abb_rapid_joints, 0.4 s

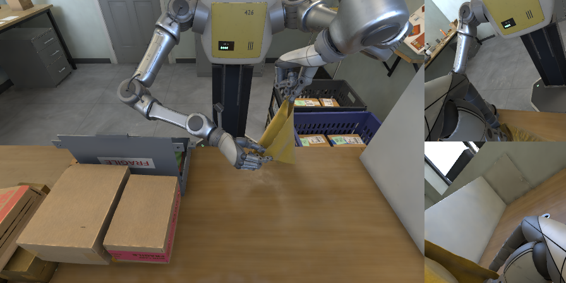R joints 43 36 -63 100 6 -12 131, 649 75 199, -7 97 -24, 100 7 0, 3, tips 16 36 134, 17 63 135, 7 47 80, -11 43 71. L joints 83 41 -43 79 125 -109 -69, 616 107 383, 0 0 -100, 75 66 0, 0, tips 17 -44 135, 18 -56 136, 7 -48 68, -11 -46 60. Torso joints 697. Base. Camera 1099 -71 682, -72 -3 -69, -3 100 -1
T_ROB_R: MoveAbsJ [43.4,36.1,-62.8,99.5,5.6,-12.1,131.5], vmax, fine, tool0;
T_ROB_R: g_MoveTo 2.7;
T_ROB_R: Set_thumb [16.2,36.5,134.0];
T_ROB_R: Set_index [17.0,63.3,135.4];
T_ROB_R: Set_middle [6.7,47.5,79.9];
T_ROB_R: Set_ring [-10.8,43.3,70.9];
T_ROB_L: MoveAbsJ [83.2,41.0,-43.4,79.2,124.6,-109.2,-68.7], vmax, fine, tool0;
T_ROB_L: g_MoveTo 0.0;
T_ROB_L: Set_thumb [17.4,-44.4,135.4];
T_ROB_L: Set_index [18.1,-55.7,135.7];
T_ROB_L: Set_middle [6.7,-48.3,68.0];
T_ROB_L: Set_ring [-10.7,-46.2,60.2];
Set_torso [697.4];
Set_base [0.0,0.0,0.0];

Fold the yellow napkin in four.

T_ROB_R: MoveAbsJ [43.4,36.1,-62.8,99.6,5.6,-12.1,131.5], vmax, fine, tool0;
T_ROB_R: g_MoveTo 3.2;
T_ROB_R: Set_thumb [16.0,36.3,134.2];
T_ROB_R: Set_index [17.0,65.3,135.4];
T_ROB_R: Set_middle [6.7,46.5,80.1];
T_ROB_R: Set_ring [-10.8,43.2,72.1];
T_ROB_L: g_MoveTo 0.1;
T_ROB_L: Set_thumb [19.5,-63.0,128.4];
T_ROB_L: Set_index [21.0,-39.3,129.4];
T_ROB_L: Set_middle [6.8,-48.1,68.2];
T_ROB_L: Set_ring [-10.7,-45.4,60.8];
Set_base [0.0,0.1,0.0];
